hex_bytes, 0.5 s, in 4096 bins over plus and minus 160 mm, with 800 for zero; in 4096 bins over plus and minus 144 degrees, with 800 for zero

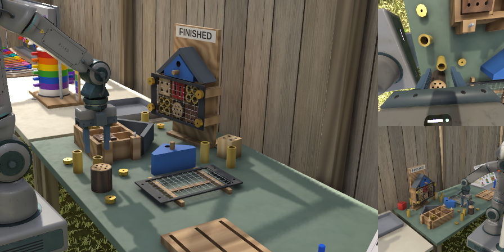R -256 495 1343, 0 100 0, 85 0 52, 48. Base. Camera 597, 1 30 95, 100 -3 0

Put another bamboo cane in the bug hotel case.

81580D94A8008008008F8800800800
